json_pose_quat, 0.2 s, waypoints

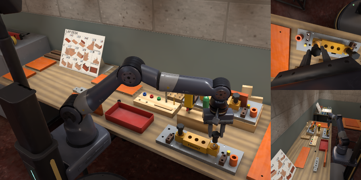R 291 -586 148, 0 -1 -100, -50 86 -1, 34. Base. Camera -489 -814 899, 65 53 -55, 58 -81 -9
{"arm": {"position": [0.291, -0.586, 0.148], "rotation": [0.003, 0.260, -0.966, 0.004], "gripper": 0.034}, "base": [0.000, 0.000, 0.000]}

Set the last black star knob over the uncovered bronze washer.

{"arm": {"position": [0.291, -0.586, 0.147], "rotation": [0.003, 0.262, -0.965, 0.003], "gripper": 0.027}}
